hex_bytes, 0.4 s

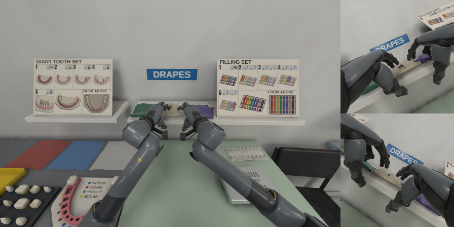R 60 329 519, -26 71 66, -10 -70 71, 90, tips 16 -7 123, 28 100 125, 6 100 125, -13 40 67. L -23 318 513, 35 69 64, -6 69 -72, 75, tips 17 -1 124, 28 -92 125, 6 -92 125, -13 -41 66. Base. Head 0 30. Camera 1452, 0 50 87, 100 0 0

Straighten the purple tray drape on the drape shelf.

7E28138667F98158121198008008008008008008008008008008008007DA7FF865800800800385800800800800800800800800800800800800800800800800800
